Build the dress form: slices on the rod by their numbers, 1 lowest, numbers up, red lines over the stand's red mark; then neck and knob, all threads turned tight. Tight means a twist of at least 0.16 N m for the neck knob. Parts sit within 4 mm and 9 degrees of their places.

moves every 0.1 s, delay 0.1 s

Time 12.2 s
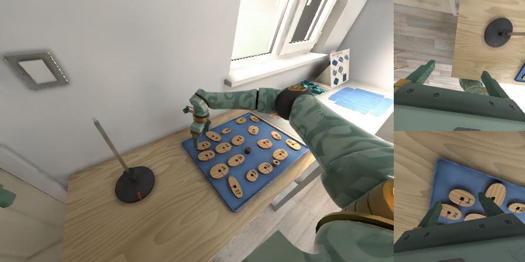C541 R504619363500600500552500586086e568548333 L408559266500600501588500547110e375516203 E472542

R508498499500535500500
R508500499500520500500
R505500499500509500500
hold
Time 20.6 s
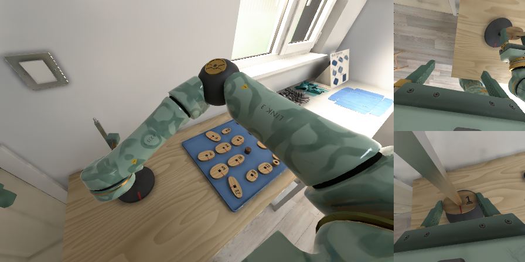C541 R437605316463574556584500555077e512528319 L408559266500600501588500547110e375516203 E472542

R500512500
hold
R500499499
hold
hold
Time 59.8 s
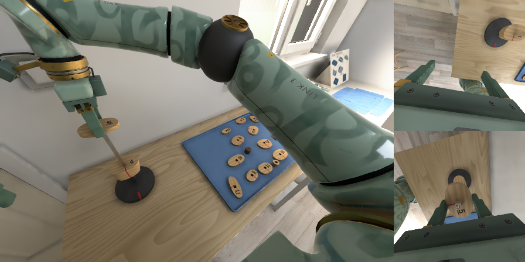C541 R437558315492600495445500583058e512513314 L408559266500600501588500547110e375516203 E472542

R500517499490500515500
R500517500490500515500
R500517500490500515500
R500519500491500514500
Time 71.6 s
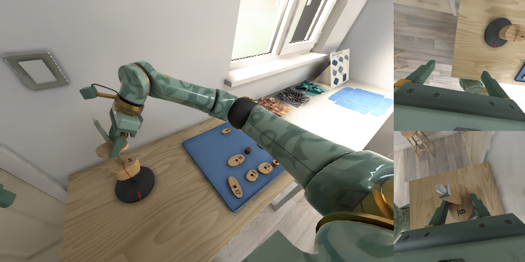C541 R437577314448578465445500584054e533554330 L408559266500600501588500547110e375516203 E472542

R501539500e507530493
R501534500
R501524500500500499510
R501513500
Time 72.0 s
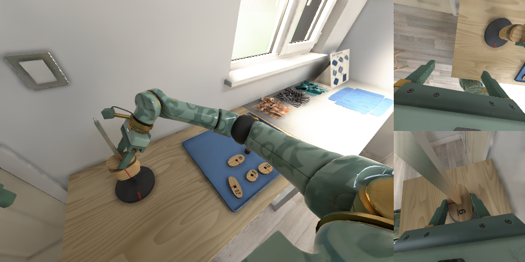C541 R437592313444574463445500584059e538567327 L408559266500600501588500547110e375516203 E472542

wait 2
R500499499
R500499499
hold
R502498500
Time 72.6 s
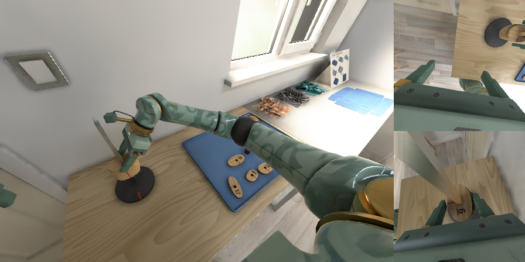C541 R437594313444574463445501584064e538569327 L408559266500600501588500547110e375516203 E472542

R509493505
R518486512
R532480521
R543477528500499501518
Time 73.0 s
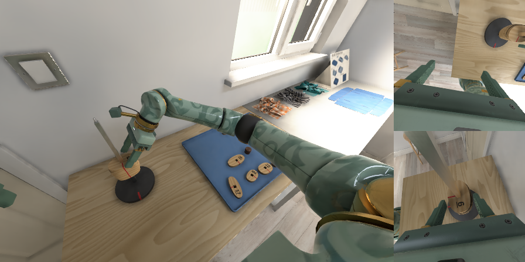C541 R442590317444574463445500584064e541567328 L408559266500600501588500547110e375516203 E472542

R550480534500499500500
R553484538501501498500
R555490541503507494500
R555496543505514490500
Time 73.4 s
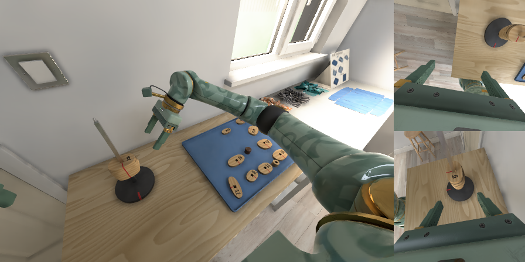C541 R463583332445576465447500585082e558561331 L408559266500600501588500547110e375516203 E472542

R554502544506523486500e537486498
R553508545506529484500
R552514546504534483500
R551518545502537485500
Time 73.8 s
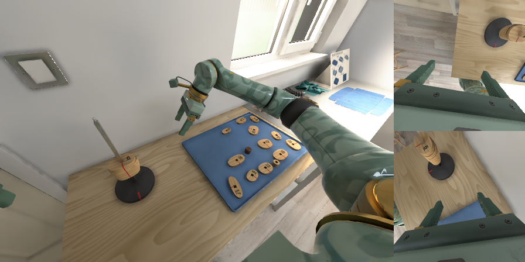C541 R485584350453588489478500598082e574555330 L408559266500600501588500547110e375516203 E472542

R549523545500539488500
R547528544499540492500
R545533544500539496500
R544536542500537498500
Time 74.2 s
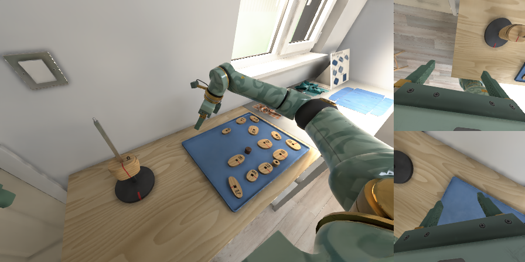C541 R504594369467594511533501594082e583554328 L408559266500600501588500547110e375516203 E472542

R541539539501534499500
R537540535501529499500
R528536527501521499500
R520528519501514500500
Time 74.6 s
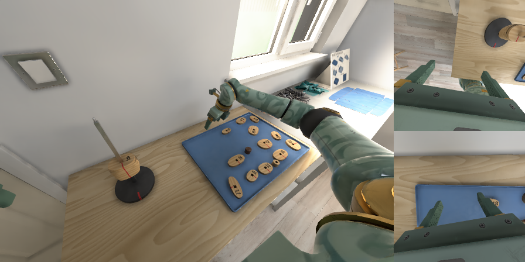C541 R520610385476594524571501571082e588560324 L408559266500600501588500547110e375516203 E472542

R513519511501507500500
R508512506
R503506502500501500500
hold
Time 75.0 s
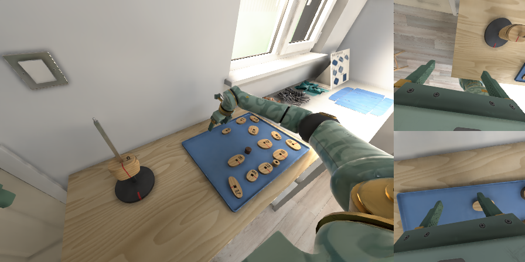C541 R525618389478594526577500564082e588563323 L408559266500600501588500547110e375516203 E472542

hold
hold
B500497500
B501488500
B502475500
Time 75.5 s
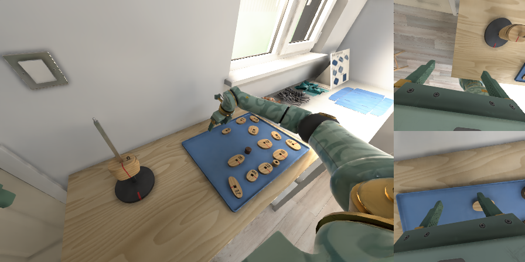C541 R525618389478594526577500563082e588563323 L408559266500600501588500547110e375516203 E472542

R502501501500500500500 B503463500
B504453501
R501499500 B505445501
B505441501
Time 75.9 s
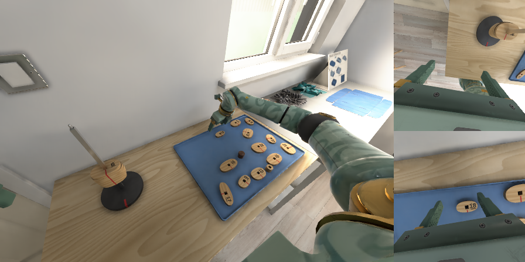C541 R525618389478594526577500563082e588563323 L408559266500600501588500547110e375516203 E472542

B505441500
B505444500
B504450501
B503459501
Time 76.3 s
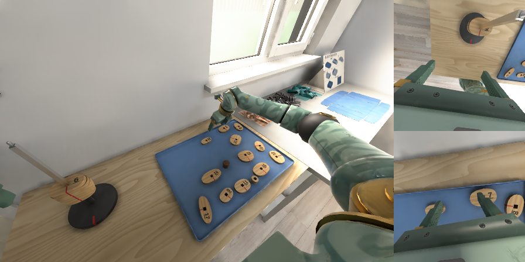C541 R525618389478594526577500563082e587563323 L408559266499600501588500547110e374516202 E472542

B503471500
B502484500
hold
hold
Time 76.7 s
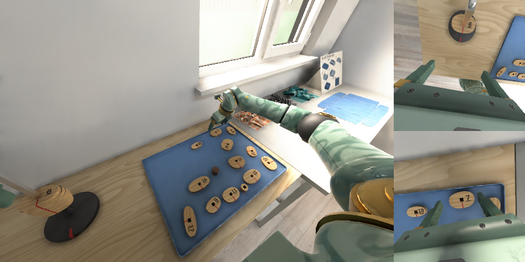C542 R524618389478594526577500563082e587563323 L408559266499600500588500547110e374516202 E472542

hold
hold
hold
hold
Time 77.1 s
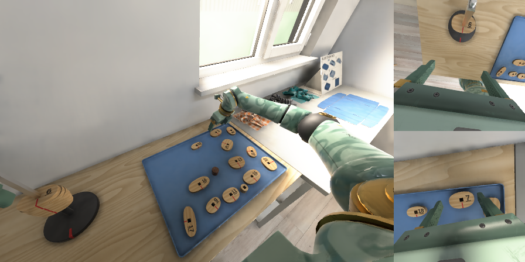C541 R525618389478594526577500563082e588563323 L408559266500600501588500547110e375516203 E472542

R500500499
R502508499500501500500
R503517499
R503521500500501500500
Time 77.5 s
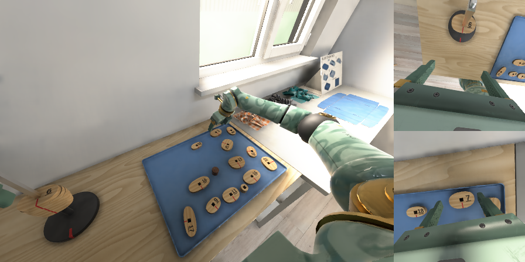C541 R525619389478594526578500563082e588564323 L408559266500600501588500547110e375516203 E472542

R502520500
R501516499
R500512499
R500506500
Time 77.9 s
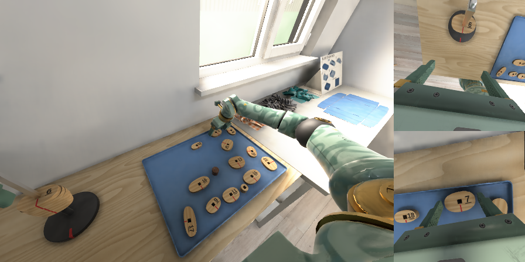C541 R526627389479594526578500562082e587567322 L408559266500600501588500547110e375516203 E472542

hold
hold
R501500499500500500490
hold
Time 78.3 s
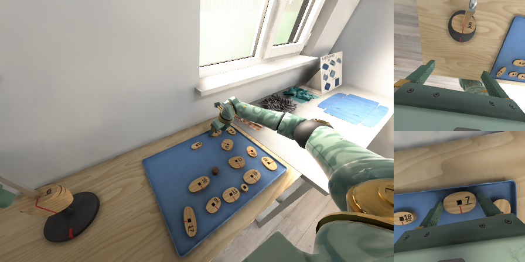C541 R526629389479594527578500562082e587568322 L408559266500600501588500547110e375516203 E472542

hold
hold
hold
R500487499
R498474497
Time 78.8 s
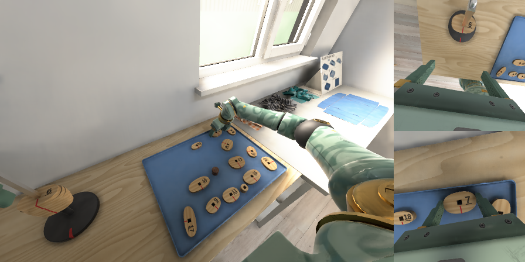C541 R526629389479594526578500562073e587568322 L408559266500600501588500547110e375516203 E472542

R493458490
R488450481500501500500
R481447470
R476449462500501500500
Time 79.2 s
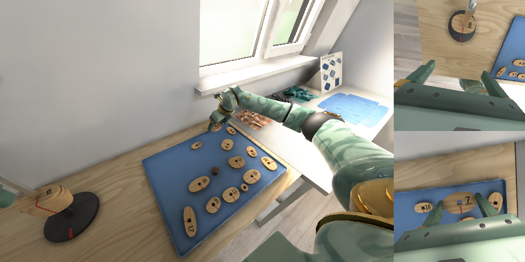C541 R522611383479594527579500562073e590562323 L408559266500600501588500547110e375516203 E472542

R472453458500501500500
R470456456
R468459453499502500500
R467461452
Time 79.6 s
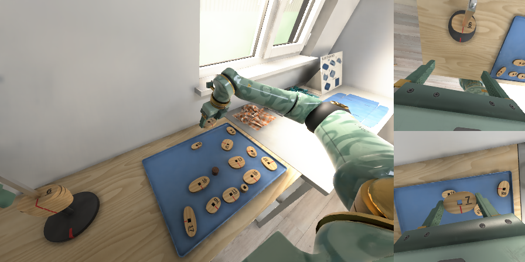C541 R511592366479594528579500561073e589555325 L408559266500600500588500547110e375516203 E472542

R465462452499501500500
R464463451499501500500
R463465451500502500500
R462465451
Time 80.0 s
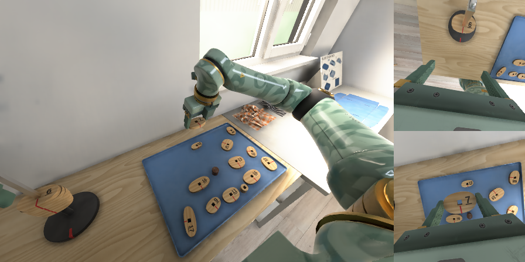C541 R497577346480594528581500559073e579548330 L408559266500600500588500547110e375516203 E472542

R461466451499501501500e451468508
R461466451499501501500e451463504
R460467452499501500500e448462499
R458468453500501500500
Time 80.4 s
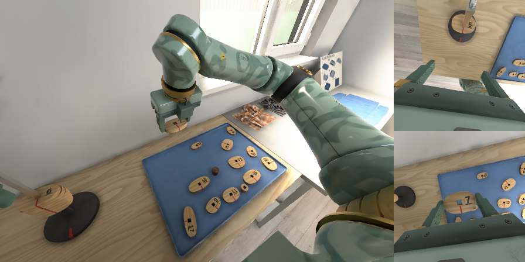C541 R481563326480594528582500557073e559535333 L408559266499600500588500547110e375516203 E472542

R455469454500501500500e444463487
R454470457e443465480
R452471465499501501500e447470476
R451474473e451477474
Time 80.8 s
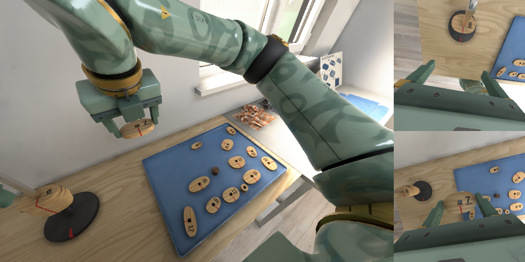C541 R463551308482594529583499556073e536520328 L408559266499600500588500547110e375516203 E472542

R457481488500500501500e463485478
R467489502
R480494509
R490498509500500501500
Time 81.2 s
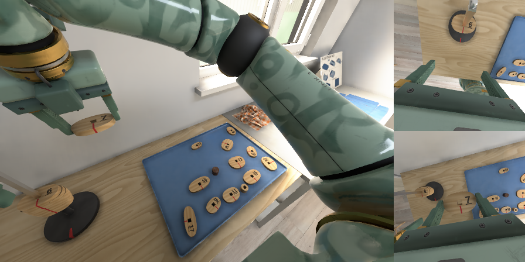C541 R446544304482594529584499555073e520512319 L408559266500600501588500547110e375516203 E472542

R496499506
hold
hold
hold
hold
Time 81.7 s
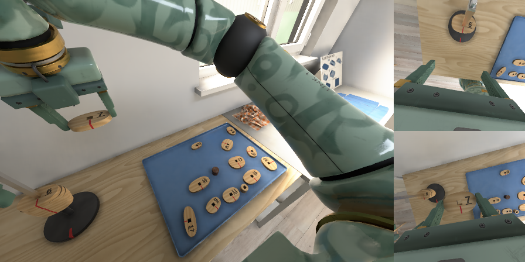C541 R444544306481594529584500555073e518512318 L408559266500600501588500547110e375516203 E472542

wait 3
B500502500
B499509500
B498519500
B498529500
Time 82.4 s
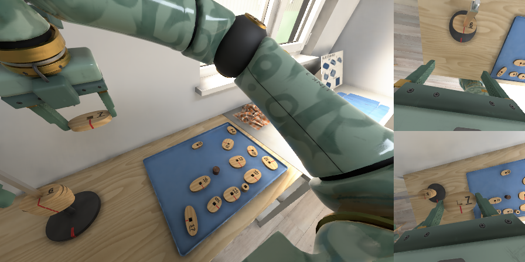C542 R444544306481594528584500555073e518512318 L408559266499600500588500547110e375516203 E472542

B497537500
B496544499
B496549499
B496551500
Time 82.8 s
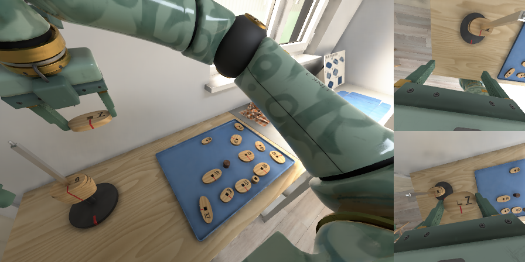C541 R444544306481594528584500555073e520513320 L408559266499600500588500547110e377516204 E472542

B495551500
R501500500 B495550500
B496546500
B497540500
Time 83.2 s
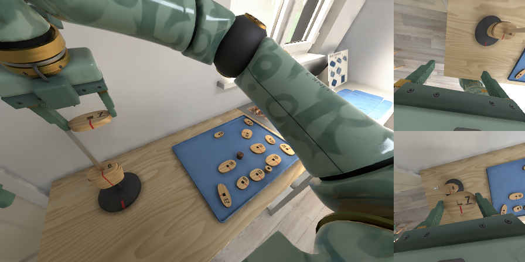C541 R444544306481594529584500555073e520513320 L408559266500600501588500547110e377516204 E472542

B497532499
B498522499
B499512500
hold
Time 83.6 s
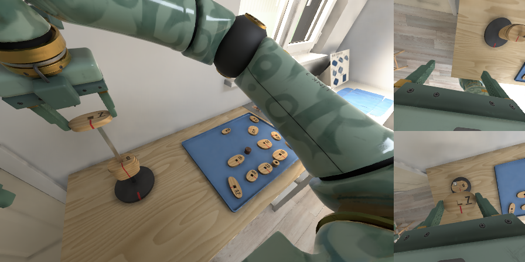C541 R445544306482594529584500555073e519513319 L408559266500600501588500547110e376516203 E472542

hold
hold
hold
hold
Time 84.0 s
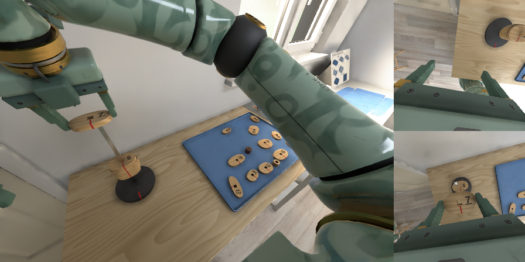C541 R444544306481594529584500555073e518513318 L408559266500600501588500547110e375516203 E472542

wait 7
R500499499
hold
hold
hold
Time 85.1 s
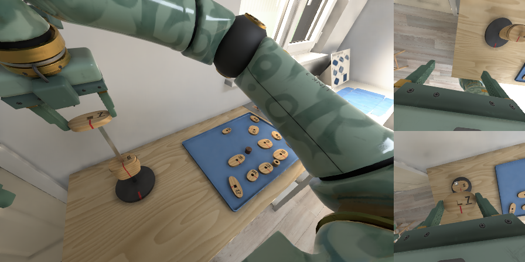C541 R444544306481594529584500555073e518513318 L408559266500600501588500547110e375516203 E472542

R494500508
R488500517500499500500
R485503521
R486507520
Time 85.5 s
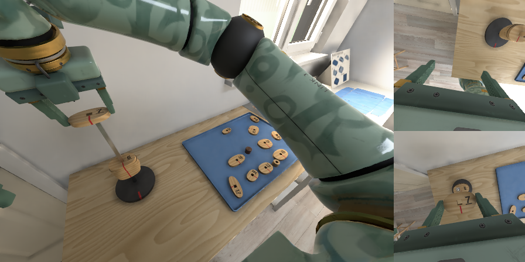C541 R441544311481594528583500555073e517513318 L408559266500600501588500547110e375516203 E472542

R491512512
R497516505
R500520501
R500524500501500501500
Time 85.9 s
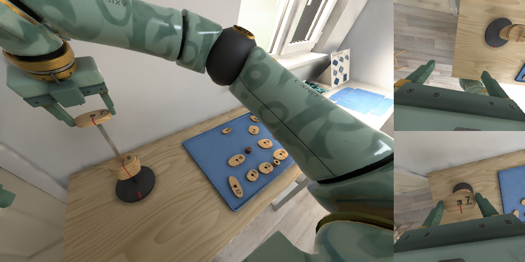C541 R438550315481594528583500556073e515516318 L408559266500600501588500547110e375516203 E472542

R500533499505500503500
R501541499509500506500e507523511
R501541499512500507500e509514509
R501535499513500508500e507505505
